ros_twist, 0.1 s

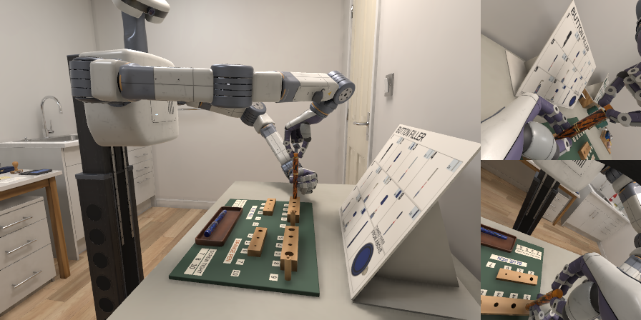R 548 28 979, -4 1 -100, -93 38 4, 9, tips 15 34 124, 24 58 126, 6 58 125, -10 40 64, -21 39 57. L 549 34 888, -39 -92 1, -92 39 8, 9, tips 15 -34 125, 24 -57 126, 7 -58 125, -10 -43 56, -22 -41 51. Base. Camera 570 -825 1121, -22 96 -18, 97 22 -3

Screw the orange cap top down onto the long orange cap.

right_twist: {linear: {x: 0.003, y: -0.005, z: -0.002}, angular: {x: -0.01, y: 0.00, z: -1.98}}
right_gripper: {position: 0.000}
right_thumb: {thumb_x: 0.000, thumb_y: 0.000, thumb_z: 0.000}
right_index: {index_x: 0.000, index_y: 0.000, index_z: 0.000}
right_middle: {middle_x: 0.000, middle_y: 0.000, middle_z: 0.000}
right_ring: {ring_x: 0.000, ring_y: 0.000, ring_z: -0.023}
right_little: {little_x: 0.000, little_y: 0.010, little_z: -0.013}
left_twist: {linear: {x: 0.000, y: 0.000, z: 0.000}, angular: {x: 0.00, y: 0.00, z: 0.00}}
left_gripper: {position: 0.000}
left_thumb: {thumb_x: 0.000, thumb_y: 0.000, thumb_z: 0.000}
left_index: {index_x: 0.000, index_y: 0.000, index_z: 0.000}
left_middle: {middle_x: 0.000, middle_y: 0.000, middle_z: 0.000}
left_ring: {ring_x: 0.000, ring_y: 0.000, ring_z: 0.000}
left_little: {little_x: 0.000, little_y: 0.000, little_z: 0.000}
cmd_vel: {linear: {x: 0.000, y: 0.000}, angular: {z: 0.00}}
